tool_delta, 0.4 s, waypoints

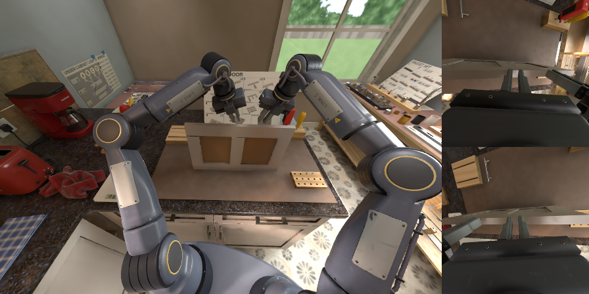R 168 339 498, -25 93 27, 96 27 -4, 12. L 60 337 502, 33 91 25, 94 -33 -4, 12. Base. Head 16 45. Camera 1595, 0 71 71, 100 0 0

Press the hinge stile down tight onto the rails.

R491360535515499504500 L512365452515499504501 B500500500
